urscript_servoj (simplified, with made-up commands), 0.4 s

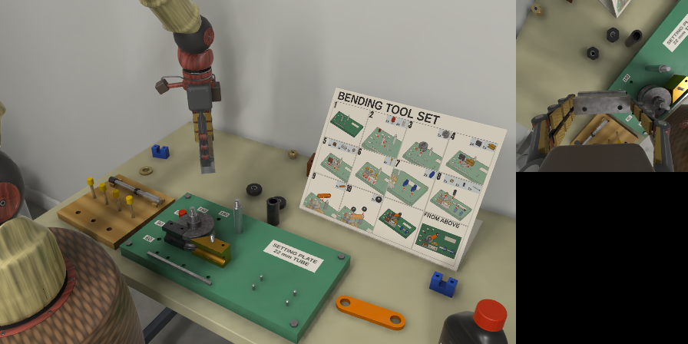R joints -21 11 34 95 1 40 54, 529 195 166, 0 1 -100, -55 -84 -1, 104. Torso joints 274. Base. Camera -3 -655 754, 53 65 -55, 76 -65 -3
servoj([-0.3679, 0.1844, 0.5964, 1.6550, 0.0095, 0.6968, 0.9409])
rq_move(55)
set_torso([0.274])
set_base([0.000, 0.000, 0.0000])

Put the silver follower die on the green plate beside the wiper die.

servoj([-0.2702, 0.0002, 0.6333, 1.8543, 0.0011, 0.6572, 0.5317])
rq_move(73)
set_base([0.000, 0.000, 0.0001])
